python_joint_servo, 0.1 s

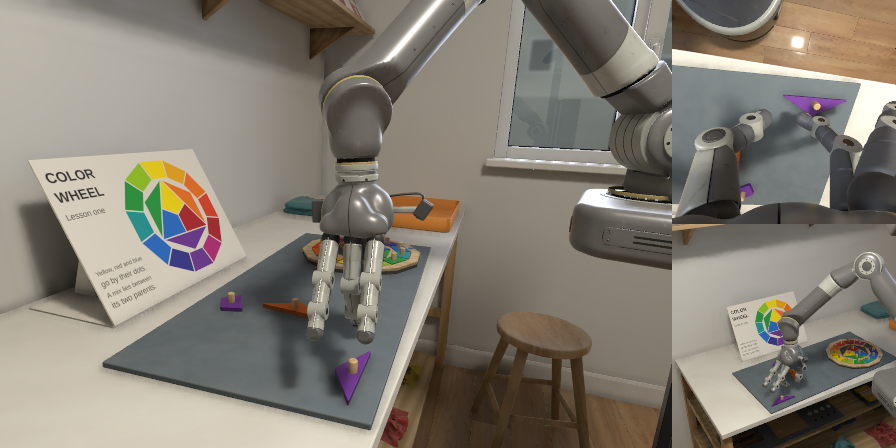R joints -29 39 26 102 -30 55 -62, 397 419 88, -10 1 -100, -31 95 4, 32, tips 0 -29 176, 30 125 157, 0 27 179, -30 125 157. Torso joints 711. Camera 121 934 341, 52 -82 -23, -84 -54 4
arm.servo_j([-0.507, 0.675, 0.449, 1.775, -0.521, 0.954, -1.077])
arm.gripper.move(0.032)
arm.move_thumb(0.000, -0.029, 0.176)
arm.move_index(0.030, 0.125, 0.157)
arm.move_middle(0.000, 0.027, 0.179)
arm.move_ring(-0.030, 0.125, 0.157)
torso.move(0.711)

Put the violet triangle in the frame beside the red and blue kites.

arm.servo_j([-0.591, 0.724, 0.442, 1.705, -0.533, 0.962, -1.004])
arm.move_thumb(0.000, -0.028, 0.176)
arm.move_middle(0.000, 0.027, 0.178)
